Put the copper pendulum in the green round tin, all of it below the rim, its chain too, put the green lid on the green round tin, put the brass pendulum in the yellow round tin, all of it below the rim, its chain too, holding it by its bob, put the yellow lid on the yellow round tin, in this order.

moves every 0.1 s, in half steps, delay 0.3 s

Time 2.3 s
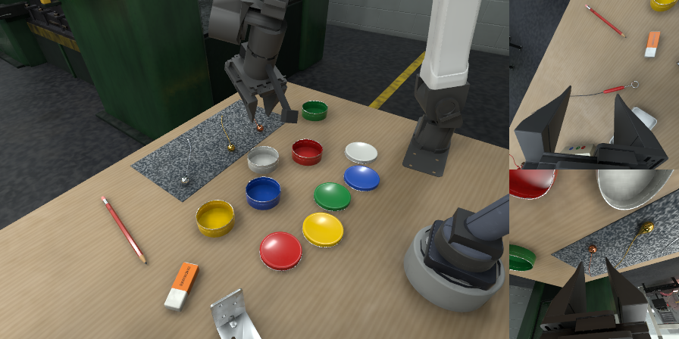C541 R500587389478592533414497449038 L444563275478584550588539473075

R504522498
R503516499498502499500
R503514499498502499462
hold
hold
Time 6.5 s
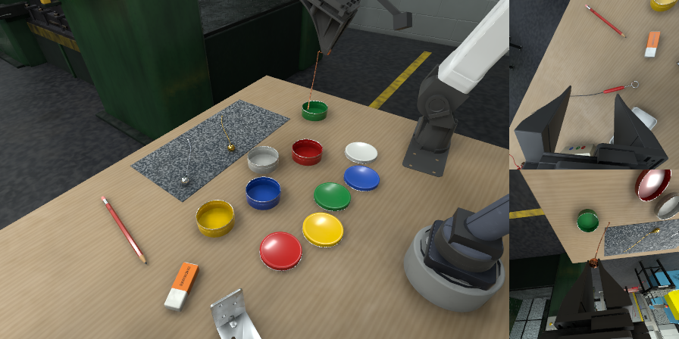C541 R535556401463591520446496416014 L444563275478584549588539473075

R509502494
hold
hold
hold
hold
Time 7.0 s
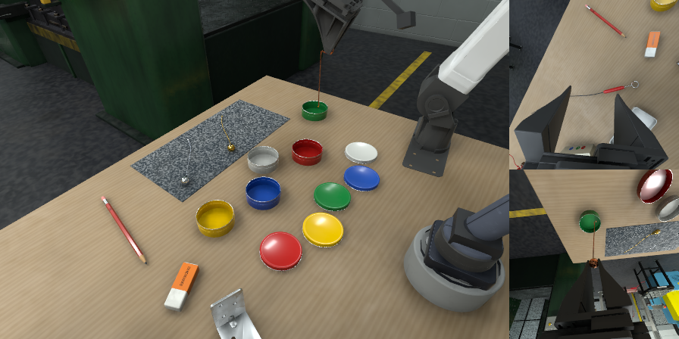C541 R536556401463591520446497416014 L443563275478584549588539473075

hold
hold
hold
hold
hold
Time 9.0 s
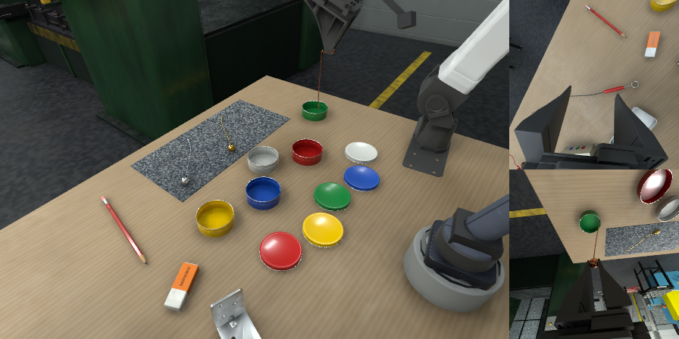C541 R536556401463590520446497416014 L444563275478584550588539473075

hold
hold
hold
hold
R502512497499500502500
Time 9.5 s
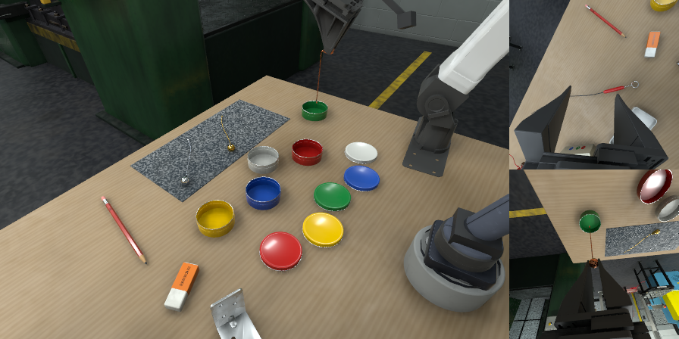C541 R536556401463590520446497416014 L444563275478584549588539473075

R498524499
R496538502498502503500
R493548503
R494560506497500501500
R493564507497498498500
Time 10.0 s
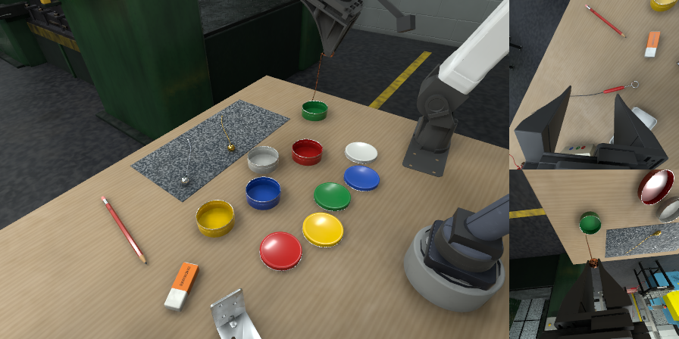C541 R536558401463591520446497416014 L444563275478584550588539473075

R490564508498498496500
R490568508498498496500
R491566506498498496500
R493566507498498496500
R493562507497498498500
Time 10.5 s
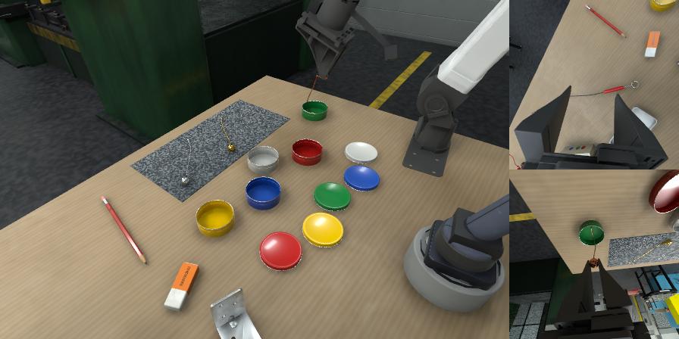C541 R535571403464591519446496416014 L444563275478584550588539473075

R494558506497498498500
R496552502
R499544502
R500536500
R501530498498500499511
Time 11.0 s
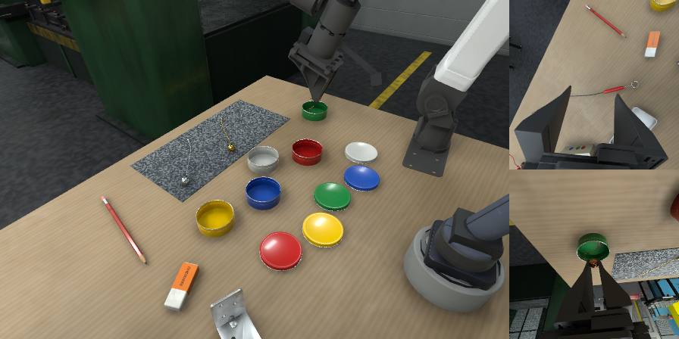C541 R533585404466592518446496416014 L444563275478584549588539473075

R499522497
hold
hold
hold
hold
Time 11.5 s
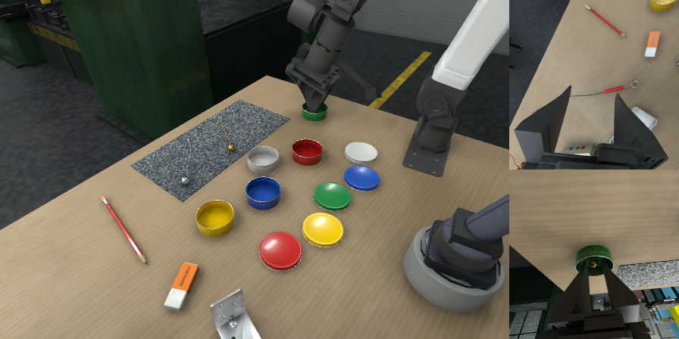C541 R532592405467593517446497416025 L444563275478584550588539473075

R500480500499496502500
R499454502501492503503
R495432490501482503500
R490428475501472506504
R493450458500464504500
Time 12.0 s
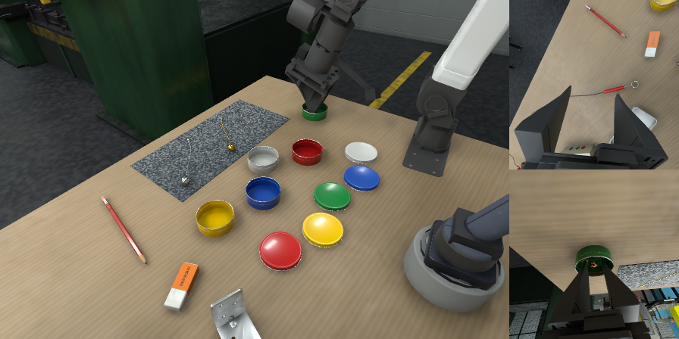C541 R533592405467593517447496415025 L444563275478584549588539473075

R500476446499458502504
R502492443498456499500
R501496442499456502503
R502500443500456500500
R507502443498456499504
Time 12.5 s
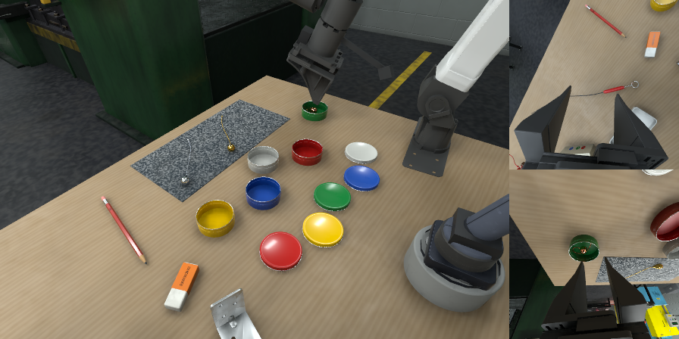C541 R532581398464593508467496406036 L444563275478584549588539473075

R509502444497458498500
R511502444497456498503
R510500445498456499500
R509498444498456499504
R504498444498456499500
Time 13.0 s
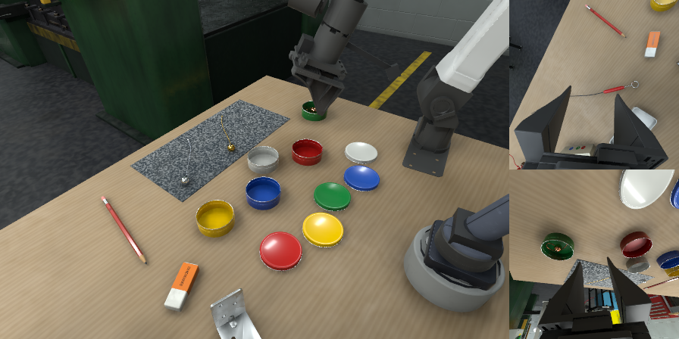C541 R531580385462592496502496400043 L444563275478584550588539473075

R500498443498456499503
R500496443500458500500
R500496443500458500504
R501496442498456499500
R500496443498456499504
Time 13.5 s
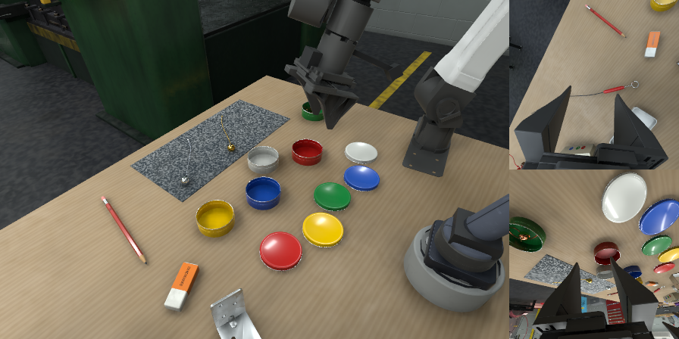C541 R531580372465592482537496407053 L444563275478584550588539473075

R499496445498456499500
R498496447498456499503
R498496447498456499500
R499496448498456499504
R500496446497456501500
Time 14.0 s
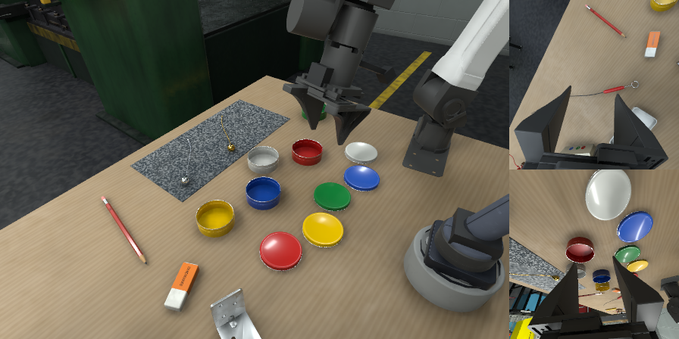C541 R531580359473592472566496425061 L444563275478584550588539473075

R500496446498456499503
R501496444500456500500
R500498446500458500503
R504502448497456501500
R502510454497458501500
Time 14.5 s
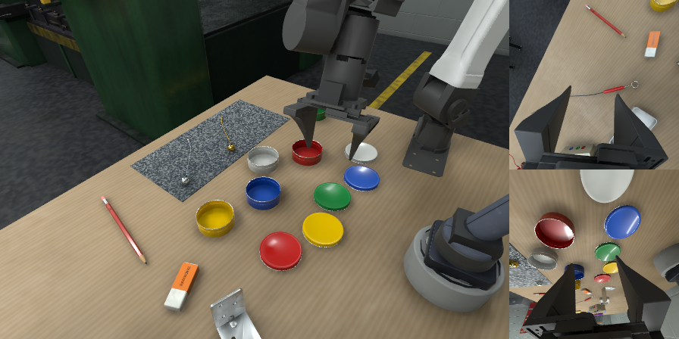C541 R531580347484592464588496453071 L444563275478584549588539473075

R504524467498462499500
R502534478498468499500
R500526486497478501500
hold
hold
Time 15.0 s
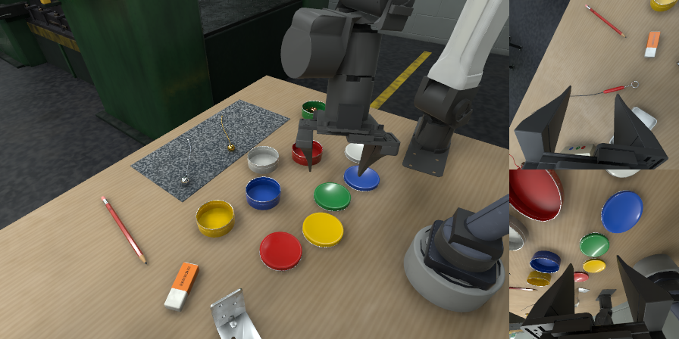C541 R531582337497592461599497484074 L444563275478584549588539473075

hold
R507514497499498497500
R507518497
R509526494498498496500
R509534489
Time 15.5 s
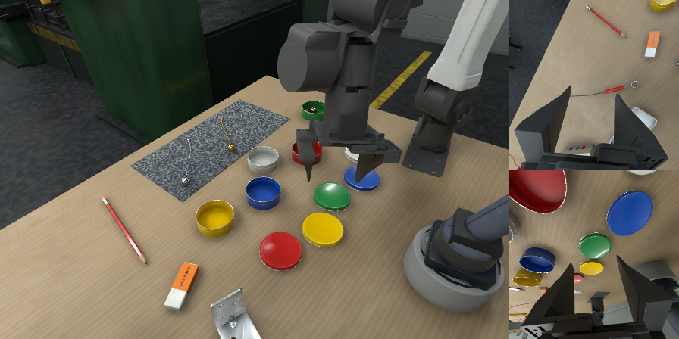C541 R531584336499592460600498492074 L444563275478584549588539473075

R508536491
R507532493
R506526494
R507524497
hold
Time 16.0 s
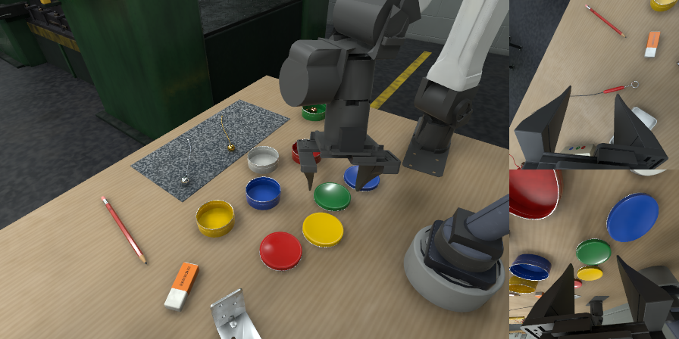C541 R532589335500591459600497493074 L444563275478584550588539473075

hold
hold
R505508496499500497460
R505508496499500497460
R504508498498500499460
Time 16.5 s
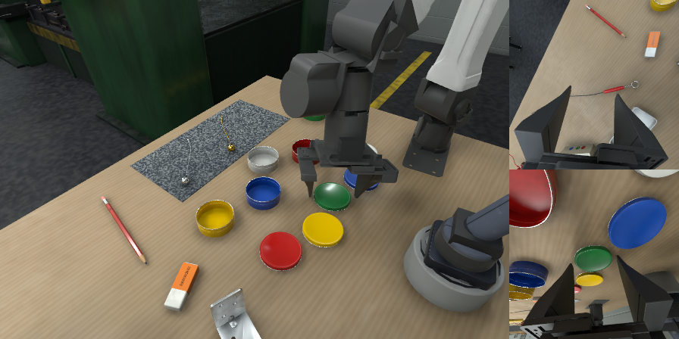C541 R532592335500591459600498493074 L444563275478584550588539473075

R504506498498500499490
R505508496498500499490
R505508496498500499490
hold
hold
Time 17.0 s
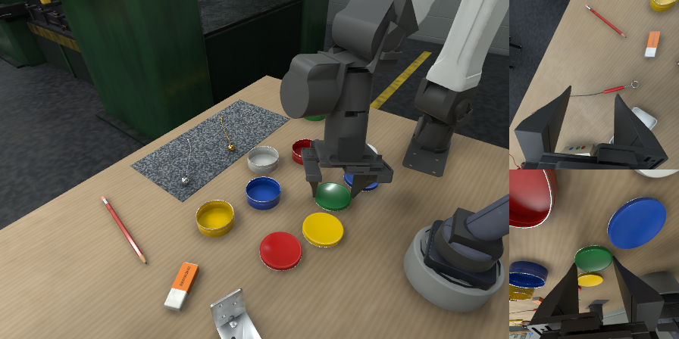C541 R532592335500591459600497493061 L444563275478584549588539473075

hold
hold
R502486501500502500500
R498462503502508501500
R496436514502516501500
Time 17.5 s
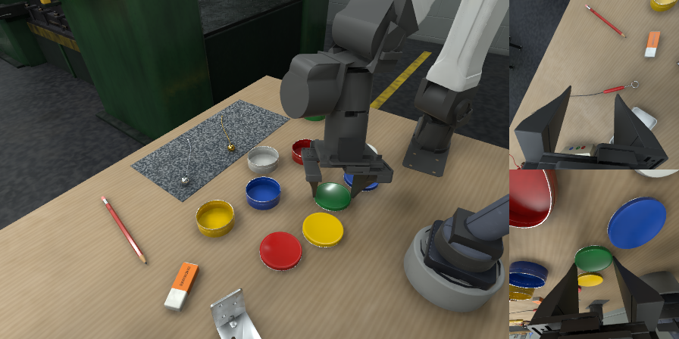C541 R532592335500591459600497493061 L444563275478584550588539473075

R491422523501526506500
R491432537502534504500
R493456552506540501500
R499482566507542497500
R505494569508542495500
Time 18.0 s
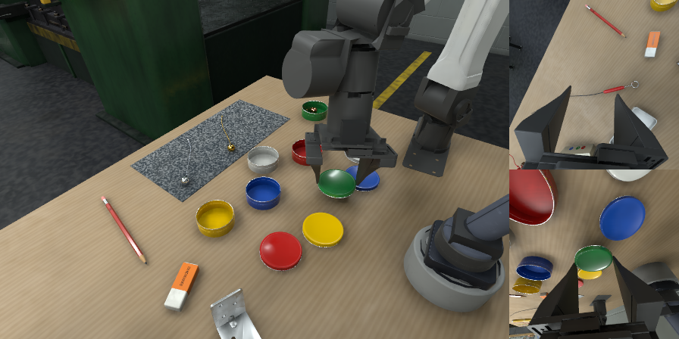C541 R533584338497592461599496484061 L444563275478584550588539473075

R508502571508542495500
R508504571509542494500
R508504571507542493500
R505504571506542494500
R502502572506542494500
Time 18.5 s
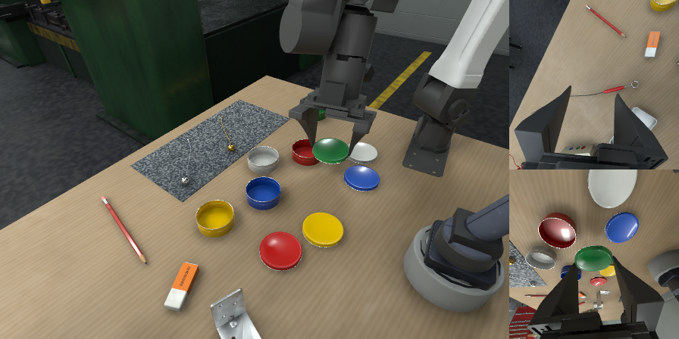C541 R531579352487594468588496453061 L444563275478584549588539473075

R498498572506542494500
R500496573507542493500
R497496573505542491500
R494498574504542493500
R496500575504542493500
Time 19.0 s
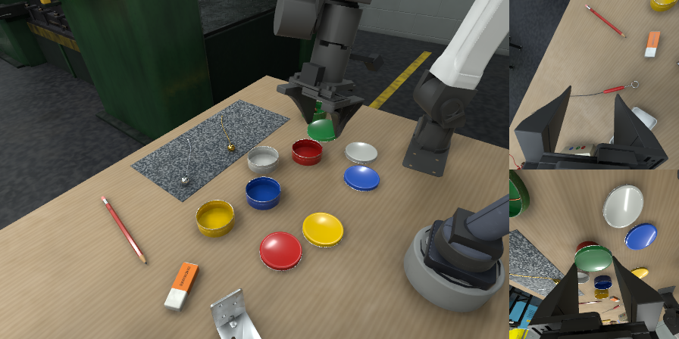C541 R531580368481595477567496426061 L444563275478584549588539473075

R497500573504542493500
R497498573504542493500
R498498572503542492500
R500500573503542492500
R496504571503542495500
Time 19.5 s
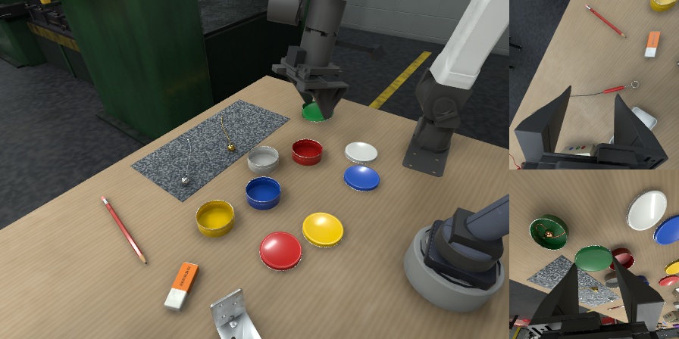C541 R530580386480597487539496408061 L444563275478584550588539473075

R494508567502542497500
R497518547502534497500
R502528527501526494500
R502522513
hold
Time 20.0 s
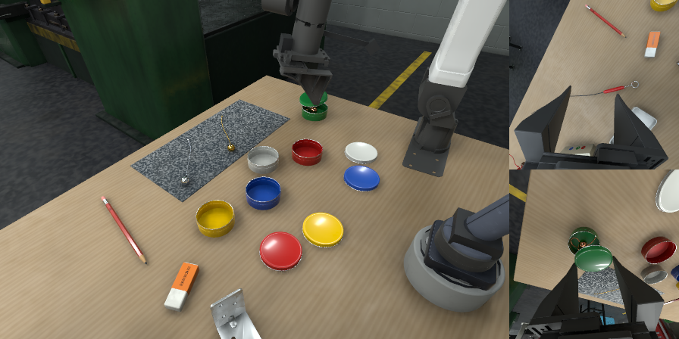C541 R530581402481598495506496400061 L444563275478584549588539473075

hold
hold
hold
hold
hold
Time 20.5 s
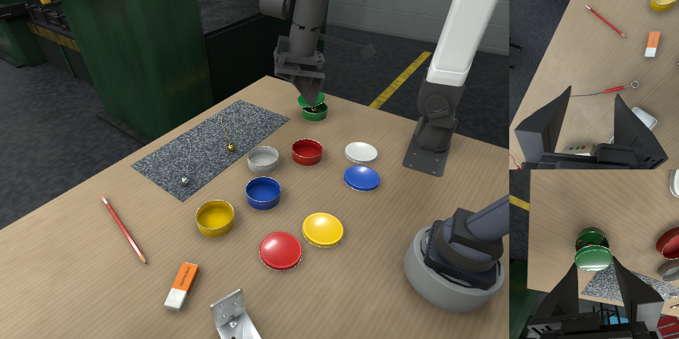C541 R529584405482598497496496400061 L444563275478584550588539473075

hold
hold
hold
hold
hold
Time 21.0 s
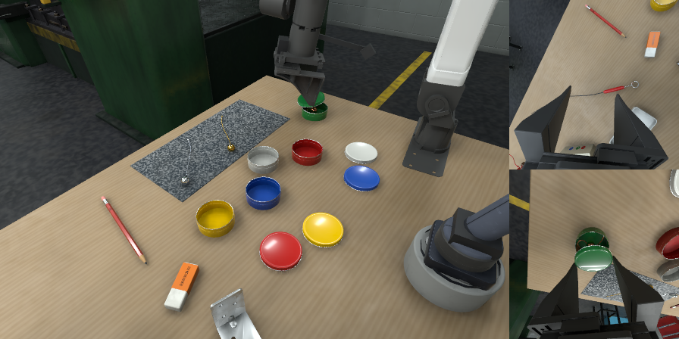C541 R529584405482598497496496400061 L444563275478584550588539473075

hold
hold
hold
hold
hold
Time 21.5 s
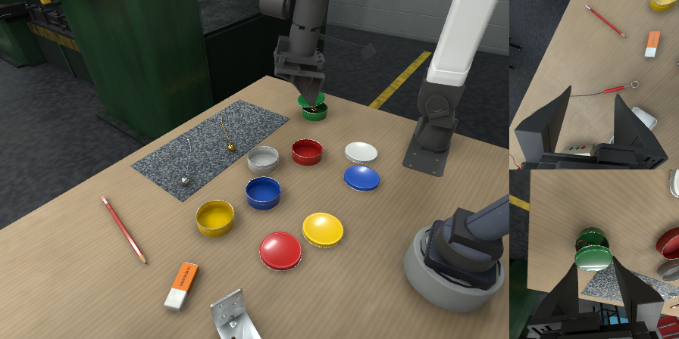C541 R529584405482598497496496400061 L444563275478584550588539473075

hold
hold
hold
hold
hold
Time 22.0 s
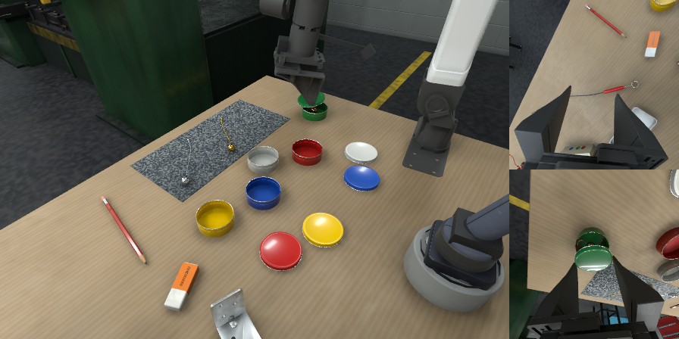C541 R529584405482598497496496400061 L444563275478584550588539473075

hold
hold
hold
hold
hold
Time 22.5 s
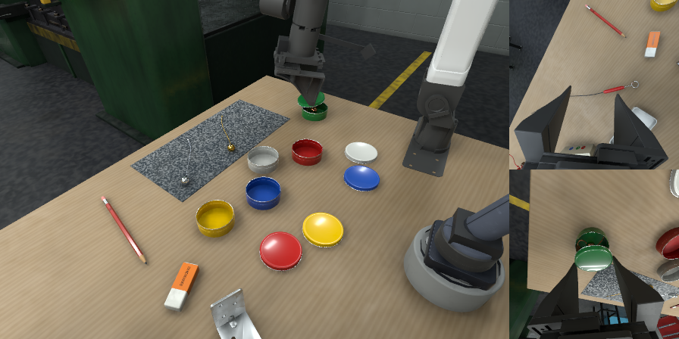C541 R529584405482598497496496400061 L444563275478584550588539473075

hold
hold
hold
hold
hold
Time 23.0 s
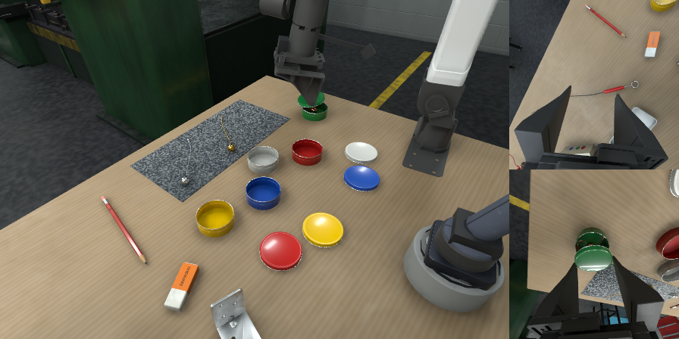C541 R529584405482598497496496400061 L444563275478584550588539473075

hold
hold
hold
hold
hold
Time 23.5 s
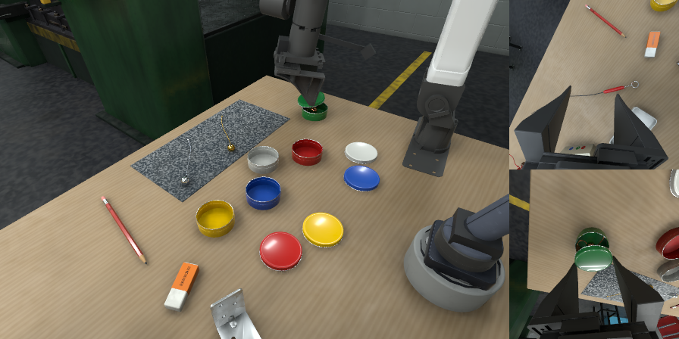C541 R529584405482598497496496400061 L444563275478584550588539473075

hold
hold
hold
hold
hold
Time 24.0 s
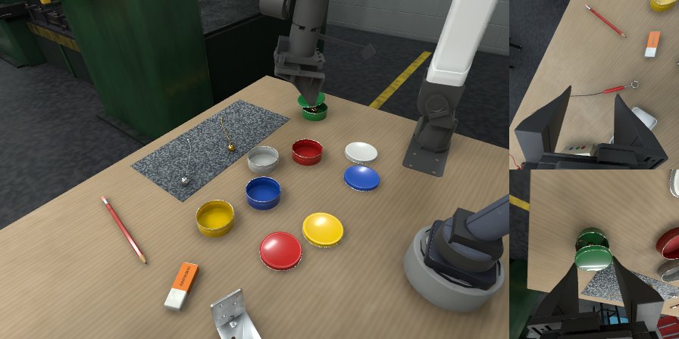C541 R529584405482598497496496400061 L444563275478584550588539473075

hold
hold
hold
hold
hold
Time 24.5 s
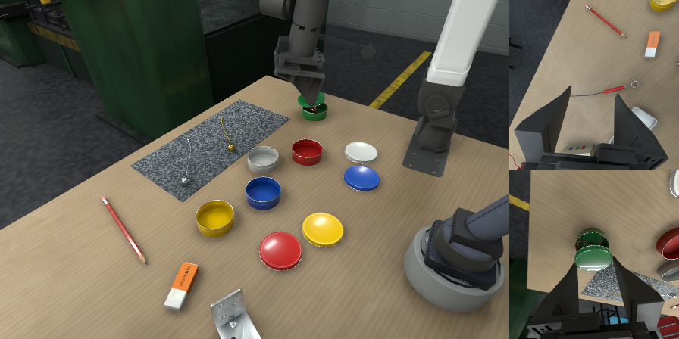C541 R529584405482598497496496400061 L444563275478584550588539473075

hold
hold
hold
hold
hold
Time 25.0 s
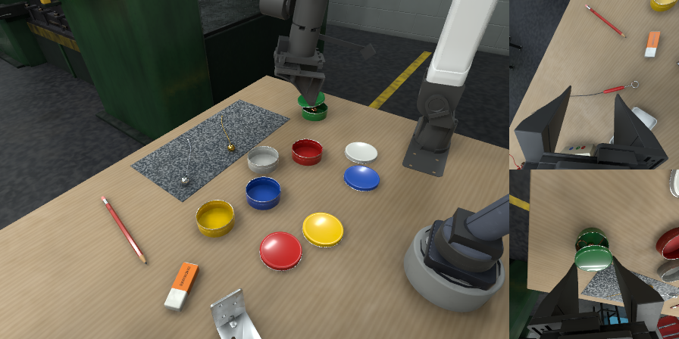C541 R529584405482598497496496400061 L444563275478584550588539473075

hold
hold
hold
hold
hold
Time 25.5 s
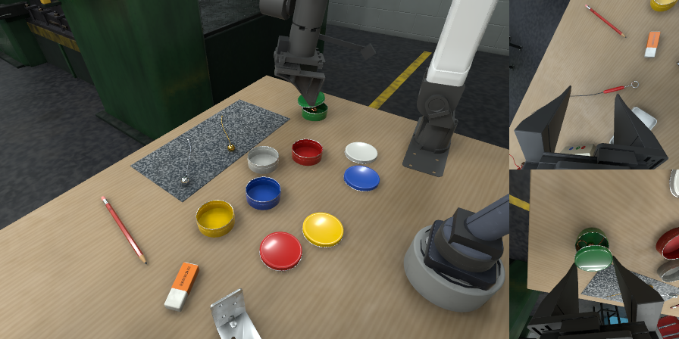C541 R529584405482598497496496400061 L444563275478584550588539473075

hold
hold
hold
hold
hold
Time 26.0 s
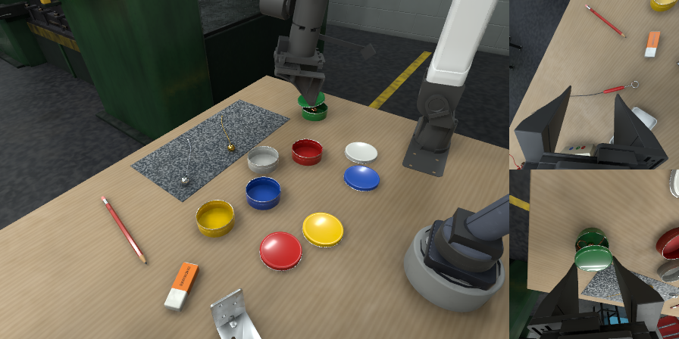C541 R529584405482598497496496400061 L444563275478584550588539473075

hold
hold
hold
hold
hold
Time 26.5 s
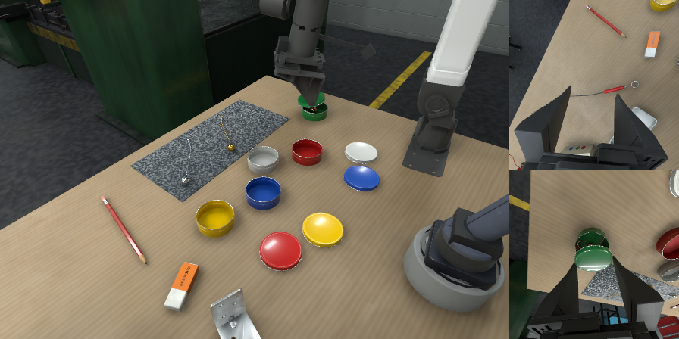C541 R529584405482598497496496400061 L444563275478584550588539473075

hold
hold
hold
R509516505500506496500
R511524505501506494500
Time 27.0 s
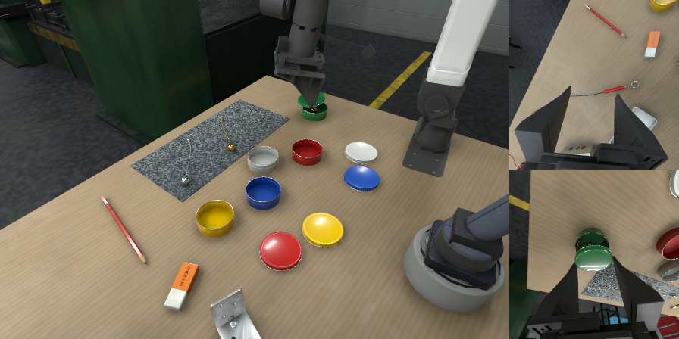C541 R530584405482598497496496400061 L444563275478584550588539473075

R511526505
R509522505
R507514504503500499500
R507508504502500501500
R510506504
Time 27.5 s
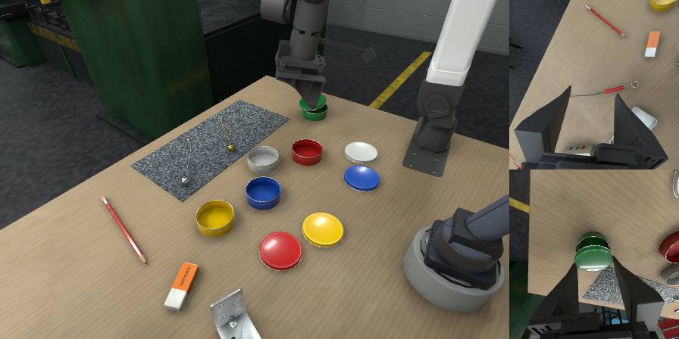C541 R531586405484599497494496400061 L444563275478584549588539473075

R512504503
R513502501501498503500
R515504498500498504500
R517508496
R519512495498500503500
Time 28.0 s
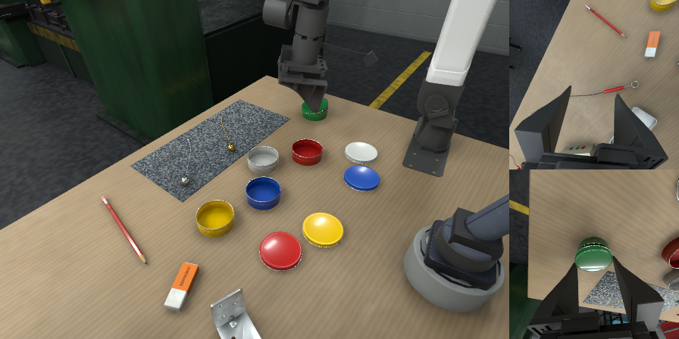C541 R532588405484599497494496400061 L444563275478584549588539473075

R527518491495500504500
R536526487495500504500
R544530482494500501500
R552534476492500497500
R573546463486502484500
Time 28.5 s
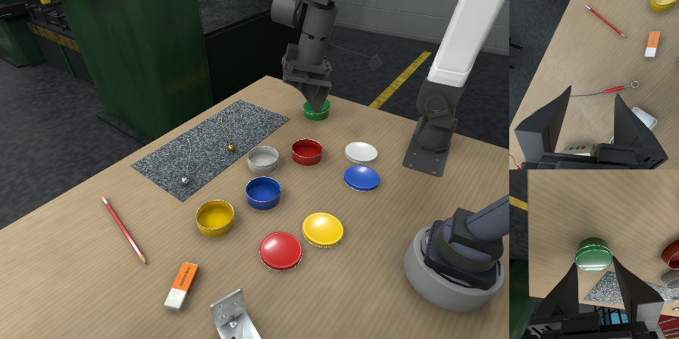C541 R533589405477597497495496400061 L444563275478584550588539473075

R592556451480502469500
R593556449479500461500
R591556448
hold
hold
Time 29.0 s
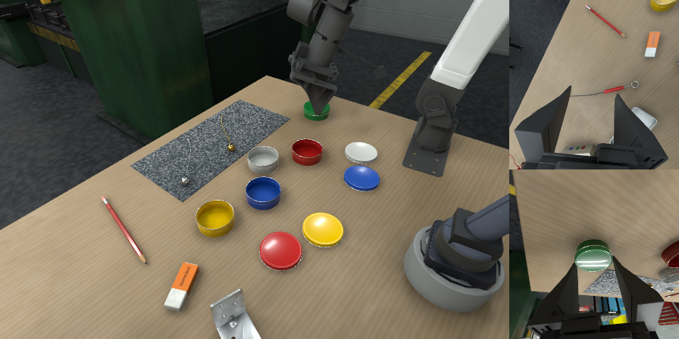C541 R534590405465594499495497400061 L444563275478584549588539473075

hold
hold
hold
R568542462484500469500
R548528476489500479500
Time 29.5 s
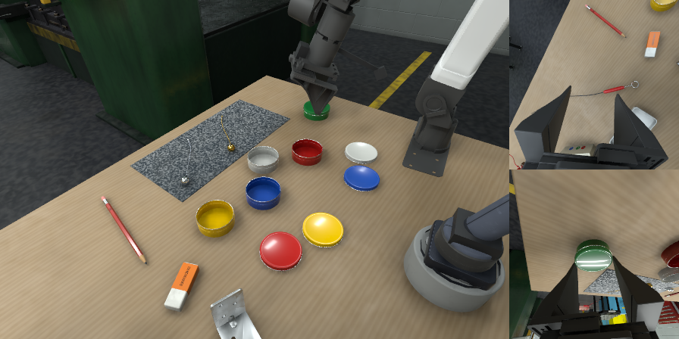C541 R534590405464593499495497400061 L444563275478584550588539473075

R530514490494500487500
R512502500498500496500
R505492503500500500500
R502482504501498503500
R502478504501498503500
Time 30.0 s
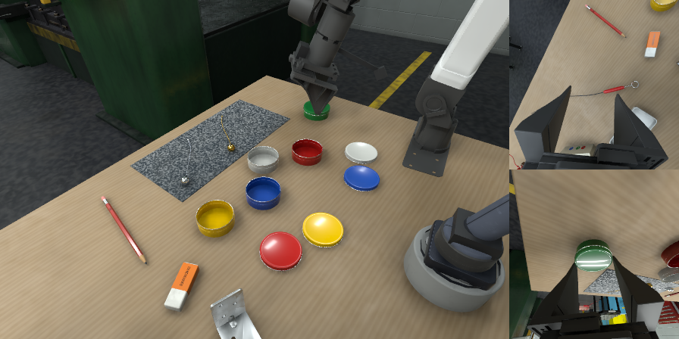C541 R533589405463593499495497400061 L444563275478584549588539473075

R495474504501498506500
R490476505
R490480505
hold
hold
